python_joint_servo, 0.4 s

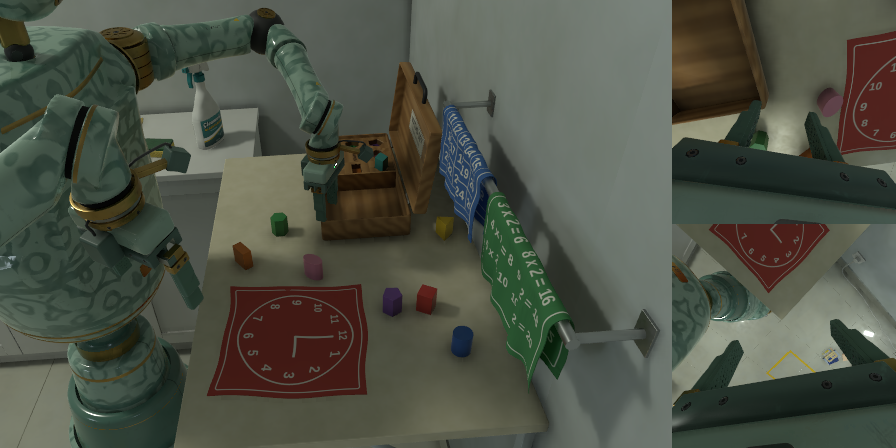R joints 120 68 -90 134 150 -110 33, 320 -236 351, 6 17 -98, 94 -34 0, 110. L joints 91 55 -106 112 107 -88 75, 420 260 119, 1 0 -100, -17 -99 0, 56. Torso joints 400. Base. Camera 642 -684 805, -17 78 -60, 98 19 -4
right.servo_j([2.094, 1.191, -1.568, 2.333, 2.615, -1.920, 0.583])
right.gripper.move(0.110)
left.servo_j([1.592, 0.956, -1.842, 1.952, 1.863, -1.532, 1.305])
left.gripper.move(0.056)
torso.move(0.400)
base.move(0.000, 0.000, 0.000)

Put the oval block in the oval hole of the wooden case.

left.servo_j([1.564, 0.836, -1.831, 1.971, 1.848, -1.546, 1.204])
